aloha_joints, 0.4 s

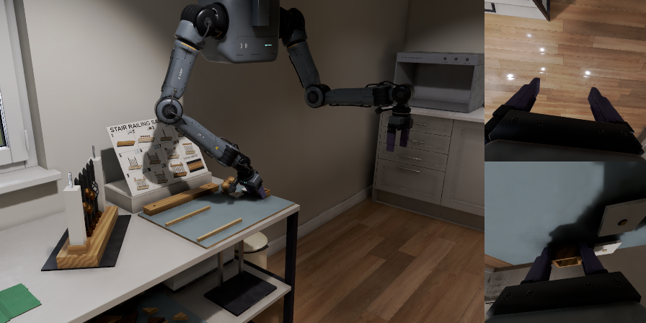R joints -8 26 -60 83 -24 -23 -15, 108 -3 30, -6 56 -83, -99 -11 0, 54. L joints 22 4 8 80 2 -102 -11, 550 331 276, 0 0 -100, 0 100 0, 94. Torso joints 700. Camera 1301 -1176 698, -71 64 -30, 67 74 0
[0.383, 0.066, 0.142, 1.389, 0.037, -1.778, -0.192, 1.00, -0.147, 0.461, -1.055, 1.453, -0.421, -0.404, -0.260, 0.57, 0.700]

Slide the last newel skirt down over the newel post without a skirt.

[0.383, 0.065, 0.141, 1.389, 0.037, -1.777, -0.192, 1.00, -0.157, 0.485, -1.050, 1.512, -0.431, -0.434, -0.240, 0.45, 0.700]
